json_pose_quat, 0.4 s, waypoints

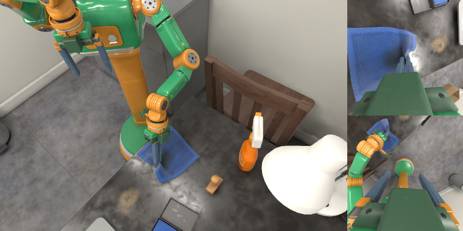R 329 9 1110, 0 0 -100, 0 -100 0, 80. L 473 140 784, 42 -15 -90, 55 -75 38, 4. Camera 825 238 1576, -56 -3 -83, 8 99 -8
{"right": {"position": [0.329, 0.009, 1.110], "rotation": [0.001, 1.000, 0.000, 0.000], "gripper": 0.080}, "left": {"position": [0.473, 0.140, 0.784], "rotation": [0.142, 0.918, 0.325, 0.178], "gripper": 0.004}}

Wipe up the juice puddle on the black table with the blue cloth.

{"right": {"position": [0.329, 0.009, 1.109], "rotation": [0.000, 1.000, 0.000, 0.000]}, "left": {"position": [0.477, 0.122, 0.781], "rotation": [0.144, 0.918, 0.324, 0.177], "gripper": 0.000}}
